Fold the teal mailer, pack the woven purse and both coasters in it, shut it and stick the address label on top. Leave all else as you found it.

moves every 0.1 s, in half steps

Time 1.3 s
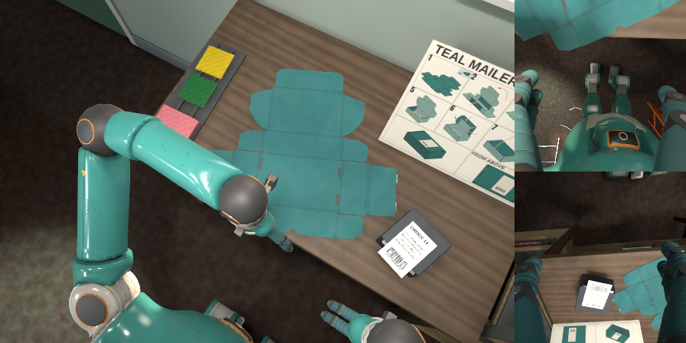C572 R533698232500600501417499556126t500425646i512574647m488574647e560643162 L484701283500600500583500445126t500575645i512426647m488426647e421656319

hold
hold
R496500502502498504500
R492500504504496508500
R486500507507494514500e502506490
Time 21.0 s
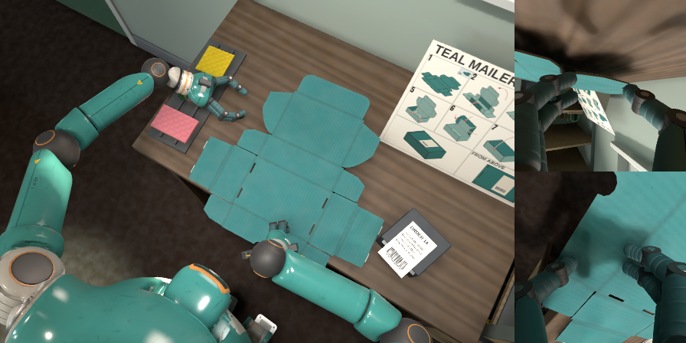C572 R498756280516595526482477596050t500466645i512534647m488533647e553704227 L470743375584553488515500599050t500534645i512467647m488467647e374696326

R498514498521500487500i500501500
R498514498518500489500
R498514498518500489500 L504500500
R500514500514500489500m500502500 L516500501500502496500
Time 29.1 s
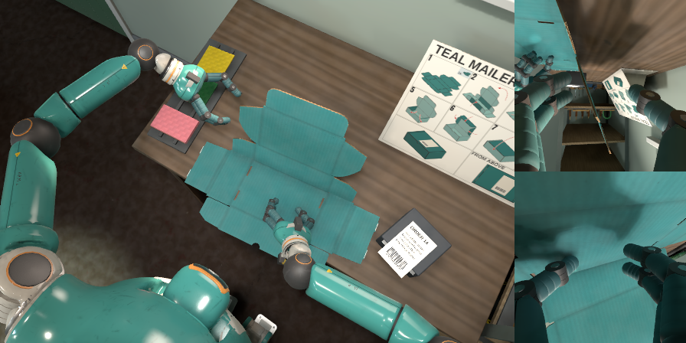C572 R500752303490569571407468518049t500467645i512533646m488533646e564689220 L463725363576559471538497592066t500542646i512460647m488459647e369685329

R508502500492502506500t500480502 L449508430521494521500m500496500
R510494502490502508500 L462510408523496525500
R514492511479500513500t500486501 L481512389525496527500
R515494519467500519500t500493500 L497514374525496527500
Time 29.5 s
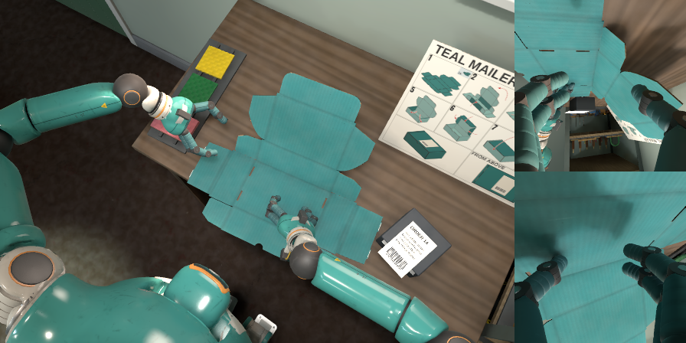C572 R502750304486577563409465522063t500453647i512533646m488533646e565683222 L456728342564576486536487592070t500544645i512458647m488457647e351672324

R513494525461500520500t500498500 L507514374523498527500
R511496526461498520500t500502499 L509516378523498527500
R511494526463498520500t500506499 L513520386523496527500
R511494526463498520500t500510499e483476535 L519526391525496525500
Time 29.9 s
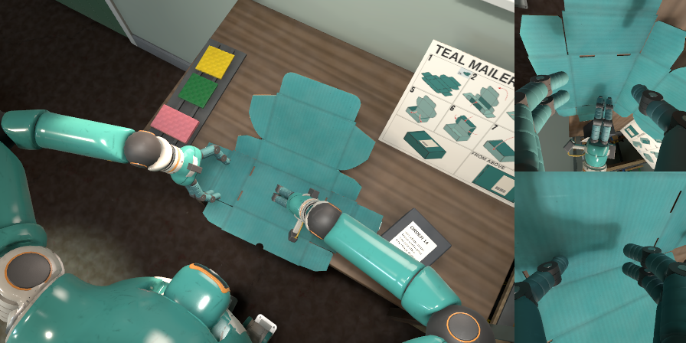C572 R504749309473588539414460531060t500456646i512533646m488533646e563667232 L458732316547588503537477590070t500544645i512458647m488457647e356669327

R509496524465498519500t500510499e481508529 L526532397525494525500
R505506516469496517500t500508499e481520527 L536542397525494527500
R503512514477496513500e481522525 L542550400525494527500e694554516
R502524506486498507500e485524517 L537546417521496523500e676524499
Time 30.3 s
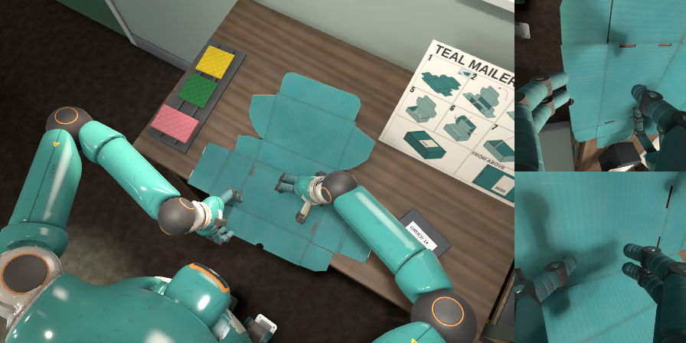C572 R505750312463591520417458538051t500465645i512533646m488533646e559670238 L465740297531593519539469587070t500544645i512458647m488457647e389682333

R500528502e492520508 L526532445515496517500e629512485
R498522498 L511518468508498508500
hold
R494516498498500502500t500496501
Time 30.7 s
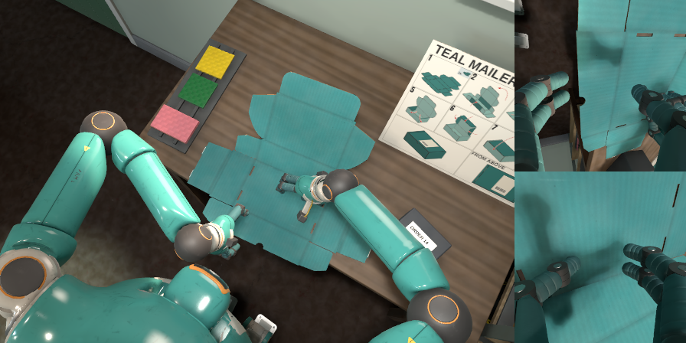C572 R506752312463591518418459539046t500469644i512533646m488533646e558671239 L468744289524593527540465585070t500544645i512458647m488457647e406684331

Rt500495502 L500502502
Rt500494502
L502504502
R494520498t500493502 L508526504
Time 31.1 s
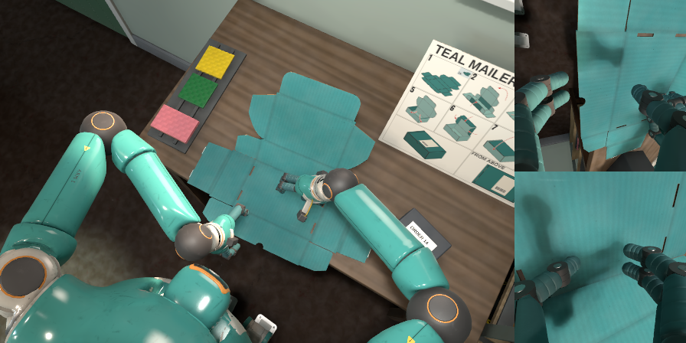C572 R506752312463591518418459539046t500469644i512533646m488533646e557672240 L468744289524593526540465585070t500544645i512458647m488457647e406684331

R494522498t500492503 L514548507
R494524498t500491503 L514556509
R494526498 L511554512
Rt500489503 L513536523e496506500
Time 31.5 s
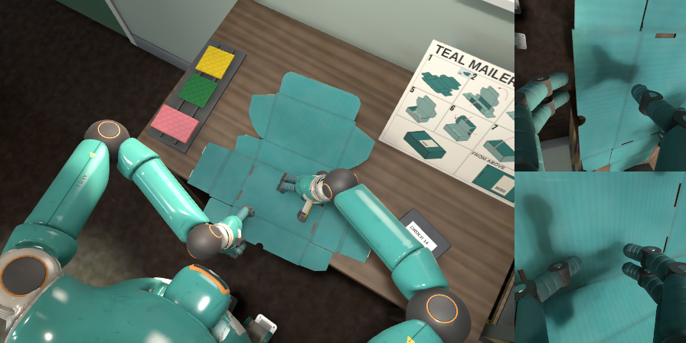C572 R506752312463591518417459539045t500471644i512533646m488533646e557672240 L471757291524593526540466585070t500544645i512458647m488457647e405691329

R492526498t500488503 L515514535
Rt500487504 L518486539
Rt500486504 L518466539
Rt500485504 L518452537m500502500
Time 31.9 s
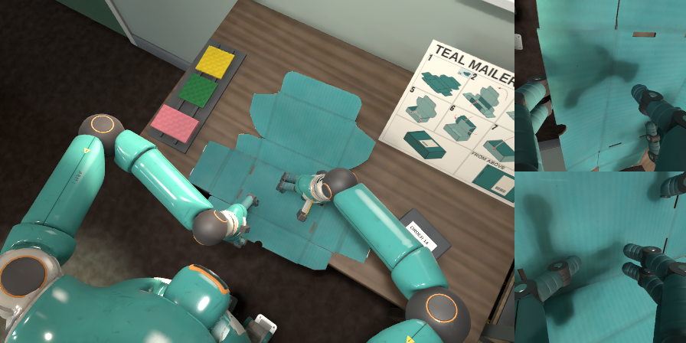C572 R506752313464591518417459539046t500470645i512533646m488533646e557671240 L474753299524594526541466585074t500544645i512454646m488452647e404687330

Rt500484503 L522448539m500505500
Rt500484503 L526450543i500504500m500507500
Rt500483502 L528458549i500506500m500509500
L528470555m500509500
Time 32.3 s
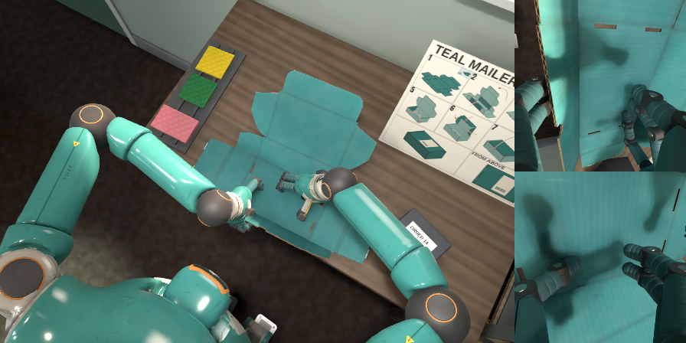C572 R505752313464591518417459539046t500469645i512533646m488533646e557671240 L478745306524594526541466585075t500544645i512453646m488451646e403679332

Rt500482502 L528482555i500507500m500511500e500474506
Rt500482502 L526496551i500508500m500511500
Rt500482502 L522504543i500509500m500511500
Rt500481502 L517506533i500509500m500511500
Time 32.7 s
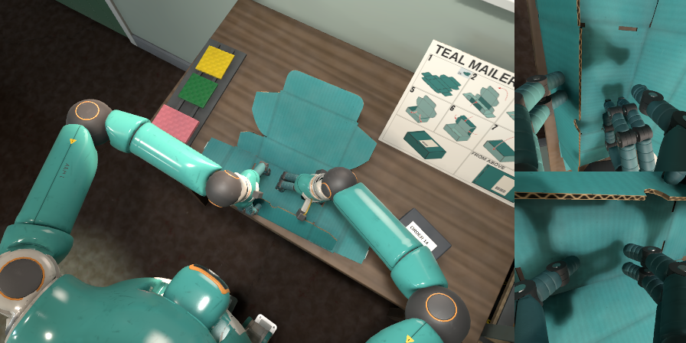C572 R505752313463591518417459538047t500468645i512533646m488533646e557672240 L483744316524594526541466585072t500544645i512455646m488456647e403676333

L511506520i500509500
L500498498
L487488473i500508500
L474490451i500505500
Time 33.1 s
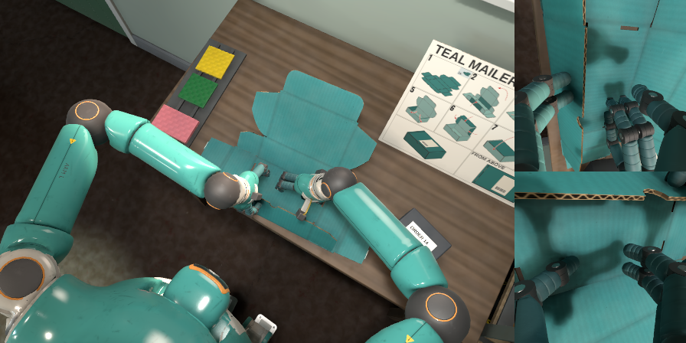C572 R505752313463591518417459538048t500468645i512533646m488533646e557672240 L481743313524593526540466585065t500544645i512461647m488463647e403676333

L463500438m500502499
L448512444i500498500m500499500e490512498
L440516461500500502500t500501500i500494500m500495500
L432514493496500504500t500510500i500485500m500485501
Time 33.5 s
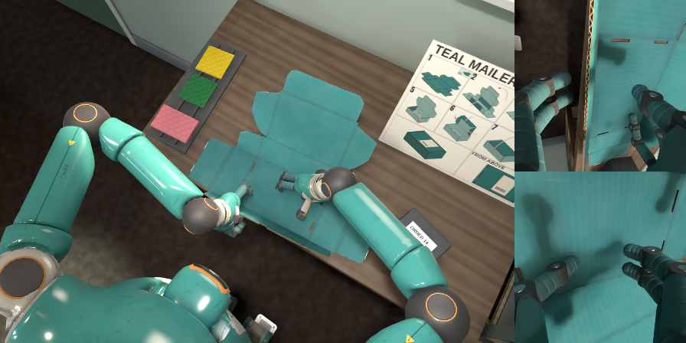C572 R505752313463591518417459538048t500468645i512533646m488533646e557672240 L469745302524594526541466585068t500545646i512459647m488461646e400679333

L425510525494500506500i500486500m500485500
L424506545494500506500m500489500
L430504549494500506500e406462500
L457502534
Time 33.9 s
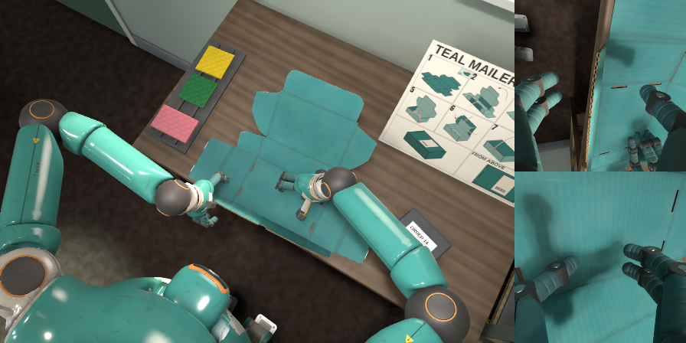C572 R505752313463591518417459539048t500468645i512533646m488533646e557671240 L455746309520595522541471586089t500554646i512447647m488448647e380674333

L488500511498502502500
hold
L502500502
L502502506
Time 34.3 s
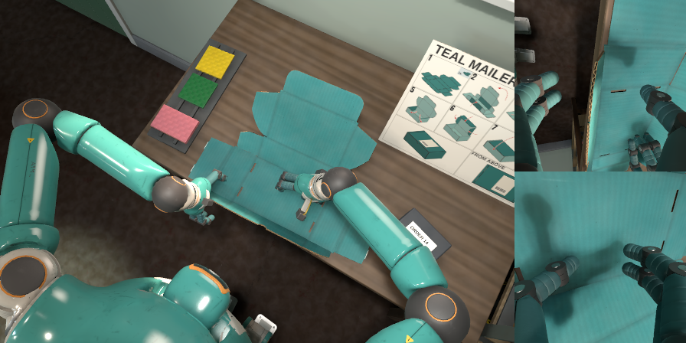C572 R505752313463591518417459538048t500468645i512533646m488533646e557671240 L453746311520596521542472586090t500554646i512447647m488448647e378673333

L503508526
L504514546
R498528490 L508514556
L512510555
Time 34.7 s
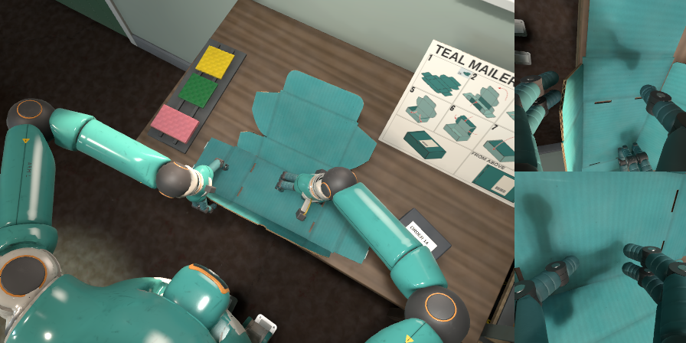C572 R505752313463591518417459538048t500468645i512533646m488533646e557671240 L454749320520596521542472586090t500554646i512447647m488448647e375672333

L520498551
L530488547
L538486540e528486507
L547488528
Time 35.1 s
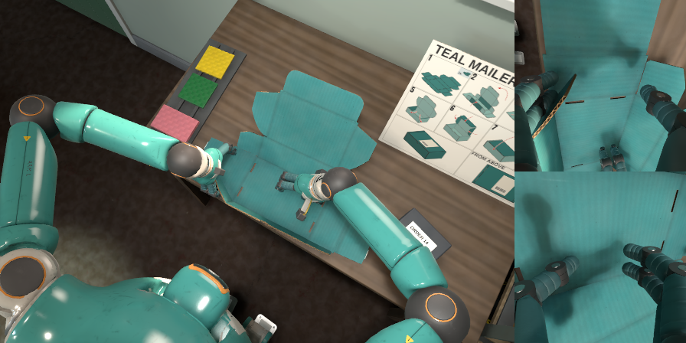C572 R505752313463591519417459538048t500468645i512533646m488533646e557672240 L460746329520596521543472586092t500554646i512447647m488444646e378670334

L553492514m500504500
L554496500
Rt500483502 L551504486m500505500
L547512474
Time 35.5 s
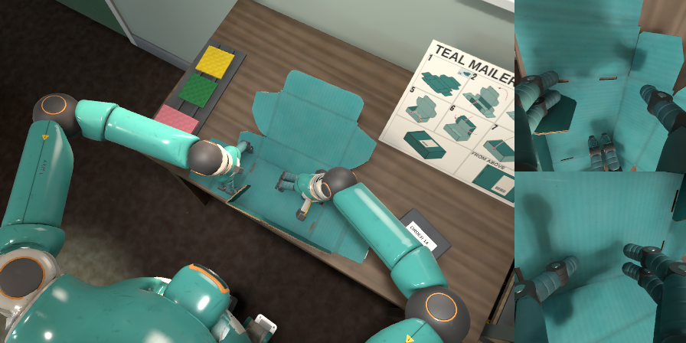C572 R505752313463591518417459538048t500468645i512533646m488533646e557672240 L471746328520596521543472586090t500554646i512447647m488448646e389671335

L542518464m500503501
L530520463
L515514477
L502506498m500499500
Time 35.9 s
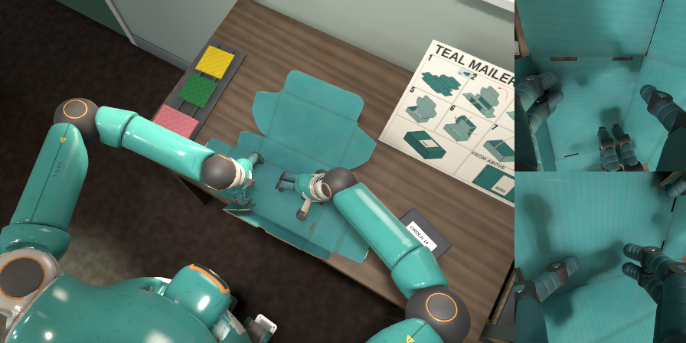C572 R505752313463591518417459538048t500468645i512533646m488533646e557672240 L477749322520596521542472586089t500554646i512447647m488450647e397676334

L485496527m500498500
L468488551498500500500e456474506
L460480552494502498500m500497500e440468504
L458474544488504496500e432468501
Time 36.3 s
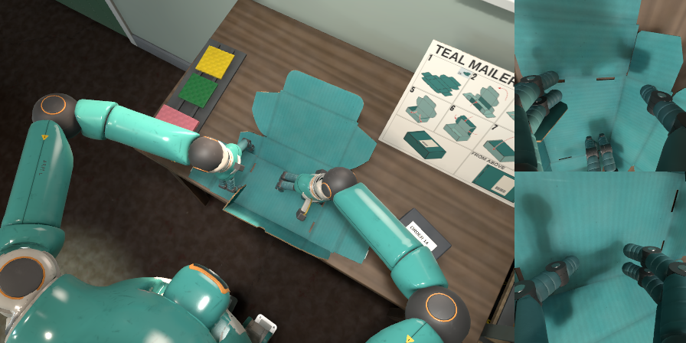C572 R505752313463591518417459538048t500468645i512533646m488533646e557672240 L469745331521596518543474587090t500554646i512447647m488448647e388671335

L461466530478506491500
L465460523470510489500
L467464525467508487500
L467476533465506485500
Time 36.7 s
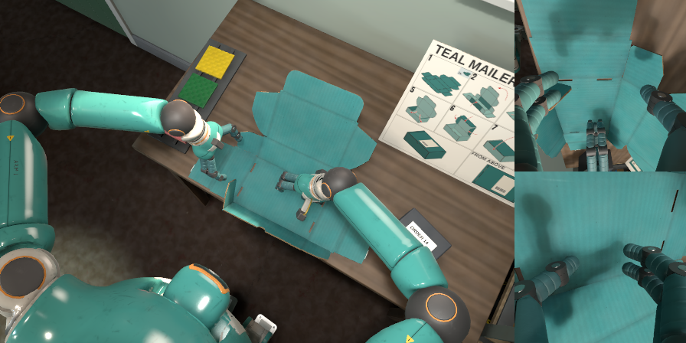C572 R505752313463591519417459538048t500468645i512533646m488533646e557672240 L461738336531595495546490588090t500554646i512447647m488447647e373665333

L466484541461504484500
L472492547459502484500
L494504558460500488500
L515518563466500495500
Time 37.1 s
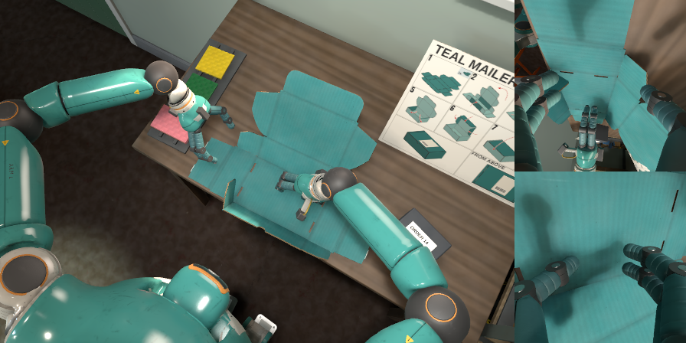C572 R505752313463591519417459538048t500468645i512533646m488533646e557672240 L457736345540587471546508588090t500554646i512447647m488447647e368669331

L532532553474500499500
L536544538484500501500
L537550514492500502500
L532550495
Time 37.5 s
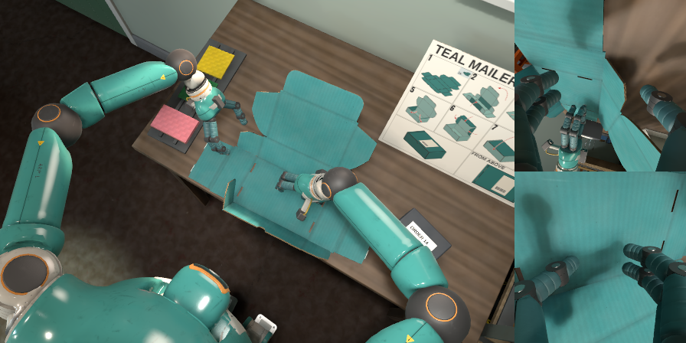C572 R505752313463591518417459538048t500468645i512533646m488533646e557672240 L465746352540582458547521586090t500554646i512447647m488447647e383679333

L520534493
hold
hold
hold
L497512480498500506500
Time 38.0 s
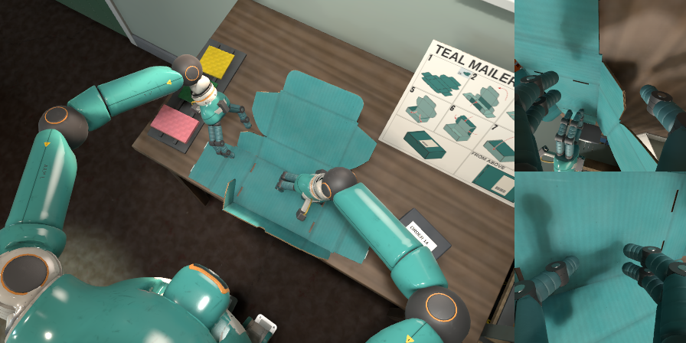C572 R505752313463591518417459538048t500468645i512533646m488533646e557672240 L467748352540582459547520586090t500554646i512447647m488447647e386681333

L494518458498500510500
L490506452502502512500
L486490453505504514500
L490480452507504516500
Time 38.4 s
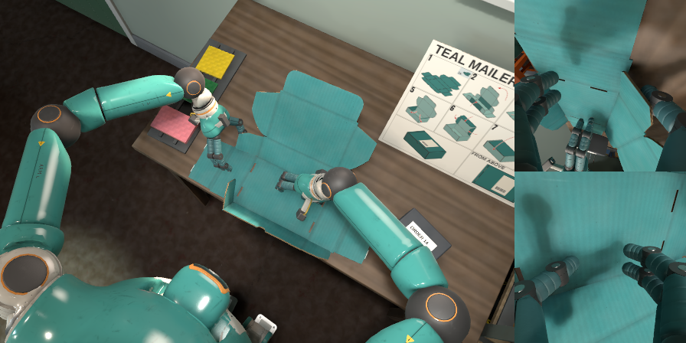C572 R505752313463591518417459538048t500468645i512533646m488533646e557672240 L464749342532586460546523586091t500555645i512447647m488447647e382678333

L498478450507504516500
L512478452507506516500
L524484455507506516500t500499500
L538496460505504512500
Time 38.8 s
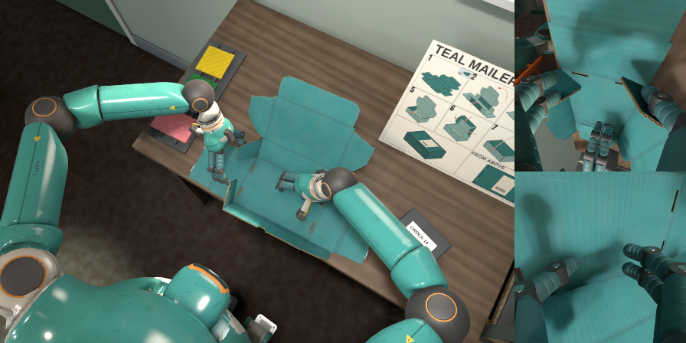C572 R505752313463591518417459538048t500468645i512533646m488533646e557672240 L466745331520591464546524586091t500555645i512447647m488447647e385672334

L545506466
L551514476500502502500
L551520486m500500499
L542522494
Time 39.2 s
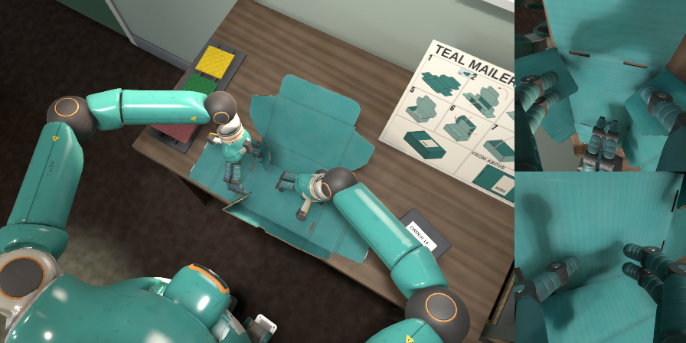C572 R505752313463591518417459538048t500468645i512533646m488533646e557672240 L476747326516592465546524585090t500554645i512447647m488447647e395674334

L526516501
Rt500483503 L490500504
L458486502
L438478509
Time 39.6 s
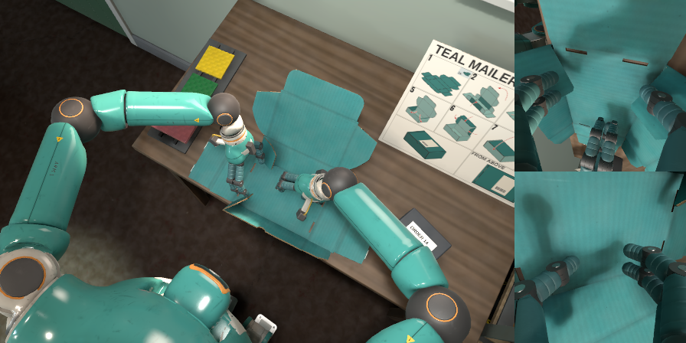C572 R505752313463591518417459538047t500468645i512533646m488533646e557672240 L476748326516592465546524585089t500553645i512447647m488447646e394674334

L431472517
R496528492 L433456523
Rt500483502 L443444526e444456498
L467462517
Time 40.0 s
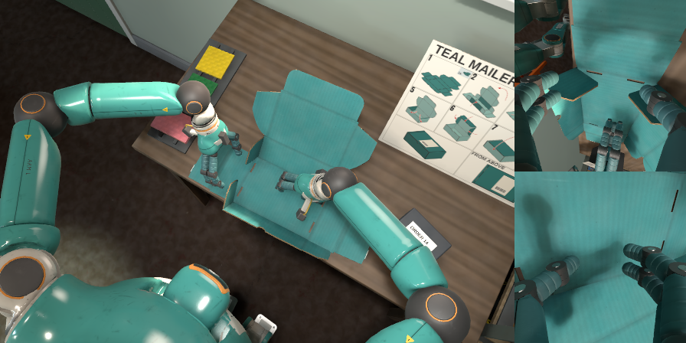C572 R505752313463591518417459539048t500468645i512533646m488533646e557672240 L460738330517592465546524586089t500553645i512447647m488447646e380667334

L490488506500500502500
hold
hold
hold
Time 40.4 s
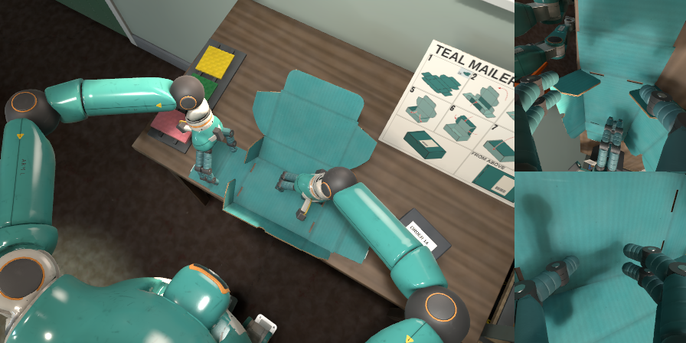C572 R505752313463591518417459539048t500468645i512533646m488533646e557671240 L459736330516592465546524586090t500553645i512447647m488447646e379665334

hold
L490500510496474506500t500499500i500501500m500502500
L477500515492446510500t500492501i500506501m500507501
R496530490 L473500517492438512500t500497500i500503500m500504500
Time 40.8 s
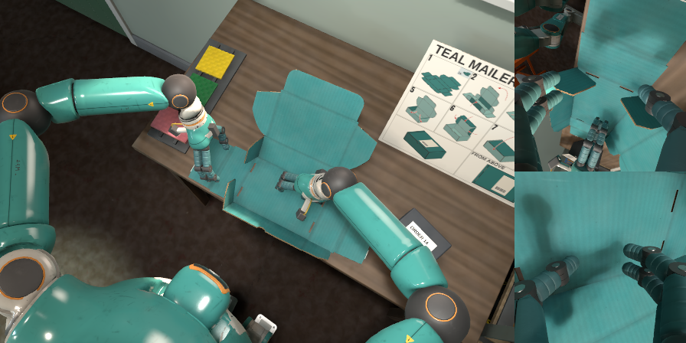C572 R505752313463591518417459538048t500468645i512533646m488533646e557671240 L456736332521592467521529593083t500550646i512450647m488451647e375665333

L473498517492438512500t500494500i500505500m500506500
L475500517490438512500t500484499i500513500m500513500
L477506517489438514500t500501500i500502500m500502500
L483512519491436514500t500505500i500498500m500496500
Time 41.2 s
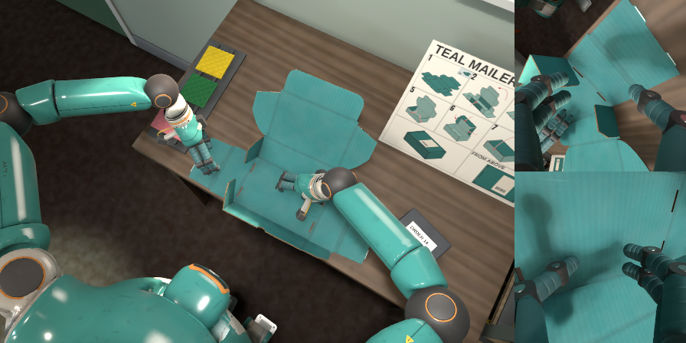C572 R505752313463591518417459538048t500468645i512533646m488533646e557671240 L450736336527592472473535590069t500543646i512457647m488458647e367662331

L489518522492436512500
L489520524490438512500
L491522522490440512500
Rt500484501 L491524520491440514500
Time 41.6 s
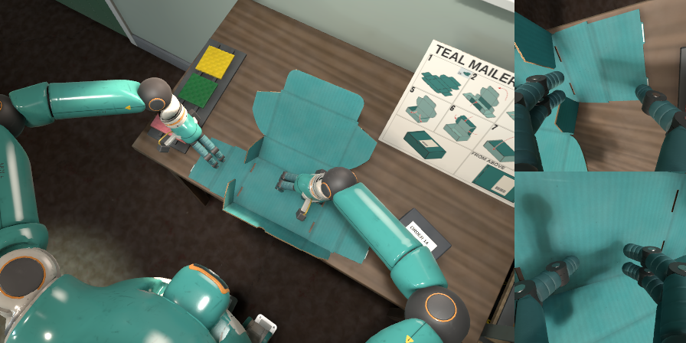C572 R505752313463591518417459538048t500468645i512533646m488533646e557671240 L448740340530593478437537569079t500549646i512453647m488452646e364661330

L493526520494446512500
L495536514496462508500e504504502
L498546506498480504500e508512502
Rt500483503 L502542504
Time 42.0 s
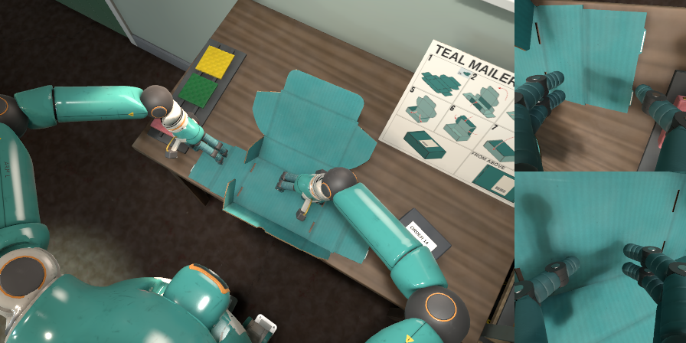C572 R505752313463591518417459538048t500468644i512533646m488533646e557672240 L447749343530594484418534545079t500549646i512453647m488452646e365663331

L502532502
L500522500498500500500
L502512500
L502508500500500500500
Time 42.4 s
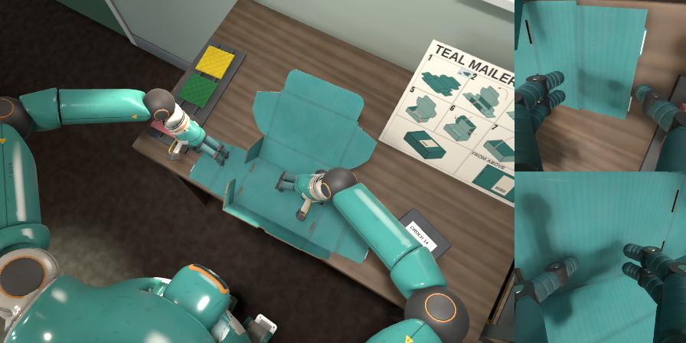C572 R505752313463591519417459538048t500468644i512533646m488533646e557672240 L447752343530594484417534545079t500548645i512453647m488452646e366665331

Lt500501500
Rt500483503
Lt500502500
L504506498
Rt500483503 L512506495
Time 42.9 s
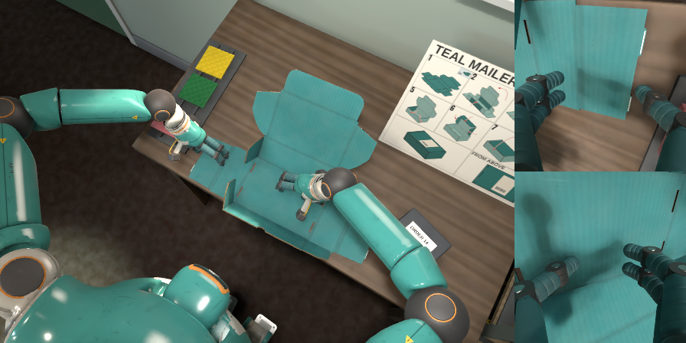C572 R505752313463591519417459538048t500468644i512533646m488533646e557672240 L447752343529594485417533545079t500548645i512453647m488452646e366665331

L522506489
Rt500483503 L529506485t500500501
L527506485
Rt500483503 L521506487
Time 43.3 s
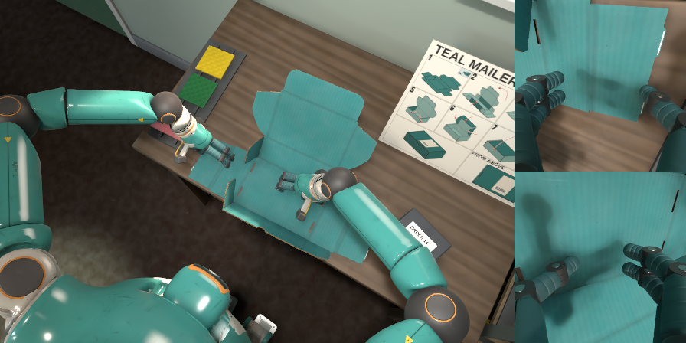C572 R505752313463591518417459538048t500468645i512533646m488533646e557672240 L451752341529595485417532545084t500553645i512453647m488452646e369665332

L514508491t500496501
L510508492t500494501
L508504494t500492501
L508496494t500490501
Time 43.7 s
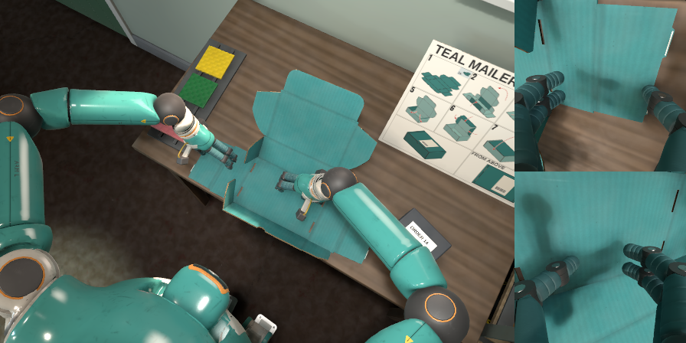C572 R505752313463591518417459538048t500468645i512533646m488533646e557671240 L452751340528595485417532545086t500556645i512453647m488452646e370665332

L508488492498502498500t500488501
L512478493500500502500t500487501
L516472491502500506500t500485500
L523472487506500508500t500484500
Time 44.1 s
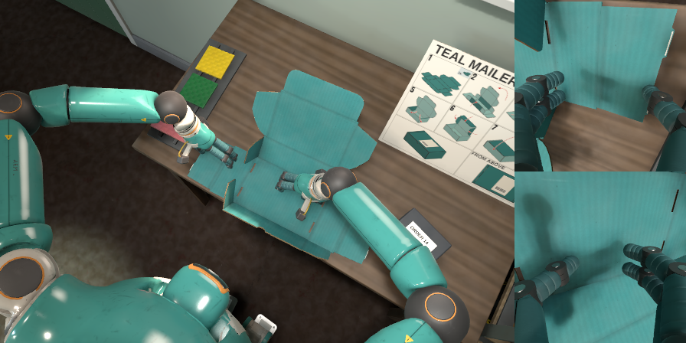C572 R505752313464591518417459538048t500468645i512533646m488533646e557671240 L453747340525596487416528546087t500556645i512453647m488452646e371663333

L527474483506500510500t500483500
L529478481504502510500t500482500
L531482481502502506500t500481500
L531482481498502498500t500480500
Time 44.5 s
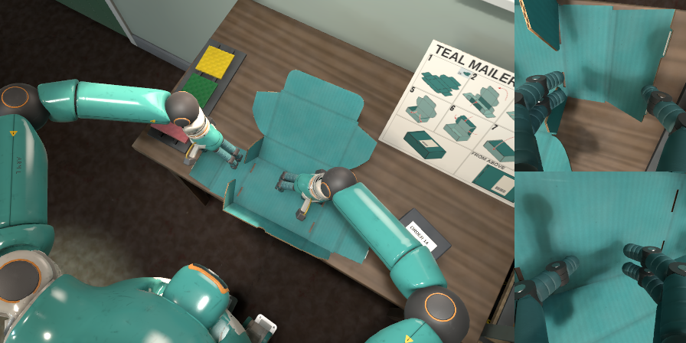C572 R505752313463591518417459538048t500468645i512533646m488533646e557671240 L456742338517598491414519547086t500555645i512453647m488452646e378659334

L529484481494500494500t500479499
L525484485494500492500t500478499
L516486489492502490500t500479499
L498488498491502486500
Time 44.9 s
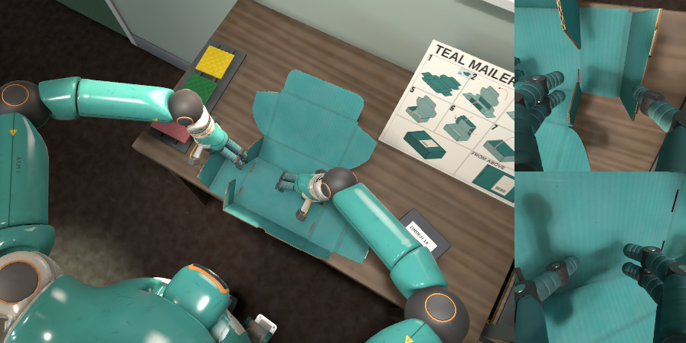C572 R505752313463591518417459538048t500468645i512533646m488533646e557671240 L461737335519598490414522547071t500540645i512453647m488452646e379658334

L478490511489500484500t500492500
L459496518489500480500t500508501
L449512520489500478500t500514501
L447530520487500475500t500514501
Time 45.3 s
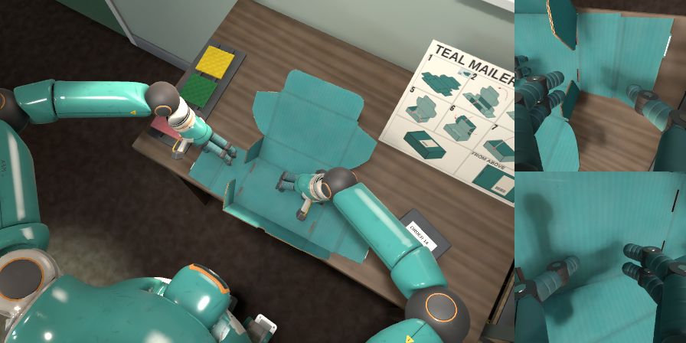C572 R505752313463591518417459538047t500468645i512533646m488533646e557671240 L453737338533593483419537545071t500541645i512453647m488452646e365659331

R496530492 L453540518483500475500
L465546515483500473500
L479544513485500471500
Rt500482501 L492528510491500482500
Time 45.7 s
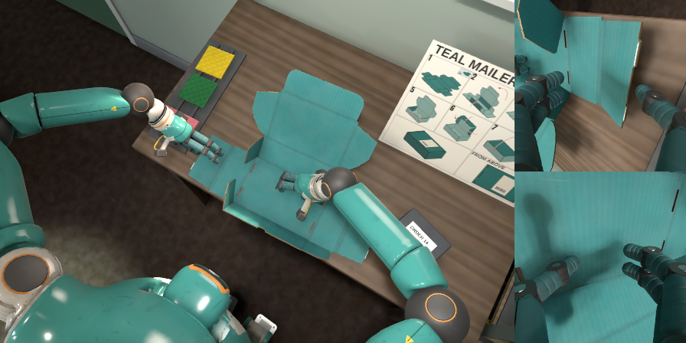C572 R505752313463591518417459539047t500468645i512533646m488533646e557671240 L445745341551582473428558539079t500548646i512453647m488452646e355667326

hold
hold
Rt500483502
hold
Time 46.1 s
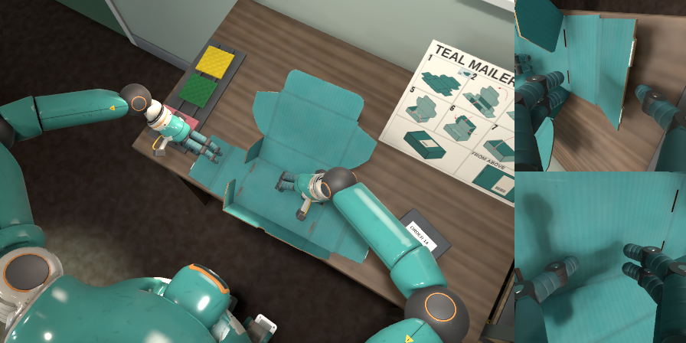C572 R505752313463591518417459538048t500467644i512533646m488533646e557672240 L445746341553580472430560538079t500549646i512453647m488452646e354669326

hold
L502504500
hold
Rt500484503
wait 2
L514506491494498492500e502506502
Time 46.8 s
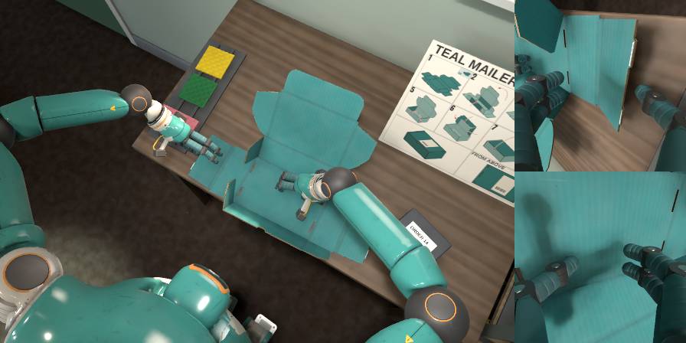C572 R505752313463591518417459538048t500468644i512533646m488533646e557672240 L445746341553580472430560539079t500549646i512453647m488452646e354669326

L529510479491498486500
R496532490 L537510476493500488500
Rt500483503 L539502480494500490500
L539500482494500490500
